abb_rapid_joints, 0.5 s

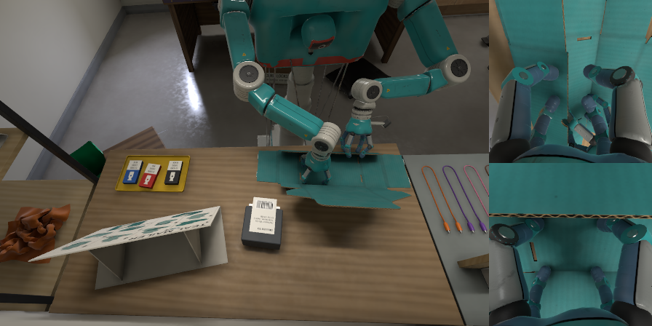R joints 73 10 -78 54 77 -76 18, 504 -15 15, 0 0 -100, 76 65 0, 82, tips 0 -47 123, 47 0 123, 0 49 123, -47 0 123. L joints 48 37 -64 116 27 -87 -60, 455 124 70, 53 -4 -85, 65 66 37, 44, tips 0 29 124, 27 0 123, 0 -29 123, -29 0 123. Torso joints 477. Base. Camera 935 -214 810, -52 -6 -85, 0 100 -7
T_ROB_R: MoveAbsJ [73.4,9.8,-78.3,53.9,76.8,-75.8,17.8], vmax, fine, tool0;
T_ROB_R: g_MoveTo 82.0;
T_ROB_R: Set_thumb [0.0,-46.8,123.5];
T_ROB_R: Set_index [46.7,0.0,123.1];
T_ROB_R: Set_middle [0.0,48.6,123.1];
T_ROB_R: Set_ring [-47.1,0.0,123.1];
T_ROB_L: MoveAbsJ [48.1,36.7,-63.6,115.6,27.5,-87.5,-59.6], vmax, fine, tool0;
T_ROB_L: g_MoveTo 44.2;
T_ROB_L: Set_thumb [0.0,29.0,123.5];
T_ROB_L: Set_index [27.2,0.0,122.6];
T_ROB_L: Set_middle [0.0,-28.6,123.1];
T_ROB_L: Set_ring [-29.3,0.0,123.3];
Set_torso [476.8];
Set_base [0.0,0.0,0.0];

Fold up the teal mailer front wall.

T_ROB_R: MoveAbsJ [72.7,9.0,-78.7,52.2,76.9,-75.3,16.4], vmax, fine, tool0;
T_ROB_R: g_MoveTo 81.1;
T_ROB_R: Set_index [47.6,0.0,123.6];
T_ROB_R: Set_middle [0.0,47.5,123.7];
T_ROB_R: Set_ring [-44.1,0.0,124.1];
T_ROB_L: MoveAbsJ [44.2,38.1,-66.6,126.9,22.7,-94.4,-53.8], vmax, fine, tool0;
T_ROB_L: g_MoveTo 41.5;
T_ROB_L: Set_thumb [0.0,29.6,123.6];
T_ROB_L: Set_index [28.5,0.0,122.7];
T_ROB_L: Set_middle [0.0,-26.4,121.9];
T_ROB_L: Set_ring [-28.5,0.0,123.2];
